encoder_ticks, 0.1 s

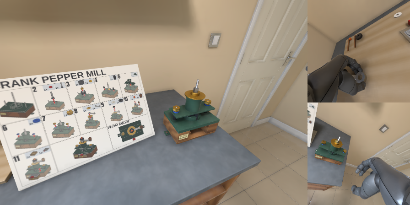R joints 159 62 -84 99 -78 110 -140, 402 -320 304, 0 0 -100, 100 1 0, 36, tips 15 21 124, 23 72 125, 6 72 126, -10 40 66, -21 39 60. L joints 137 99 -90 53 72 -76 -11, 307 836 28, 0 0 -100, -77 -63 0, 27, tips 15 -25 124, 23 -68 125, 6 -67 125, -10 -40 66, -22 -39 60. Torso joints 132. Base. Head 0 17. Camera 214 1 366, 86 0 -52, 0 -100 0
3854,2753,1092,3177,1164,3296,450,36,15,21,124,23,72,125,6,72,126,-10,40,66,-21,39,60,3610,3177,1024,2655,2869,1183,1922,27,15,-25,124,23,-68,125,6,-67,125,-10,-40,66,-22,-39,60,132,0,0,2048,2047,2241

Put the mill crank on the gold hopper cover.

3854,2752,1092,3177,1164,3296,450,35,15,22,124,23,72,125,6,72,126,-10,41,65,-21,39,60,3610,3177,1024,2655,2869,1184,1922,10,18,-58,112,21,-53,120,5,-52,119,-10,-40,63,-21,-39,57,132,0,0,2048,2048,2243
